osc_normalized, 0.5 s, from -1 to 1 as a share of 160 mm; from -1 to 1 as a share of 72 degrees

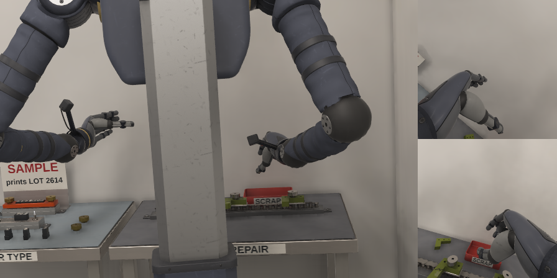R 387 -203 151, 67 35 -66, 74 -21 64, 29, tips 15 17 124, 15 78 126, 6 44 74, -10 40 66, -22 39 60. L 457 158 278, 39 -92 6, -91 -40 -11, 96, tips 15 12 123, 21 -106 124, 4 -106 125, -13 -107 122, -28 -104 102. Camera -1419 22 527, 98 -5 -17, -6 -100 -6

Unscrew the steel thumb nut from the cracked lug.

[0.180, 0.314, -0.078, -0.242, 0.084, 0.111, 0.41, 0.000, 0.000, 0.000, 0.000, 0.000, 0.000, 0.000, 0.000, 0.000, 0.000, 0.000, 0.000, 0.000, 0.000, 0.000, 0.000, 0.000, 0.000, 0.000, 0.000, 0.000, -1.00, 0.000, 0.000, 0.000, 0.000, 0.000, 0.000, 0.000, 0.000, 0.000, 0.000, 0.000, 0.000, 0.000, 0.000, 0.000]
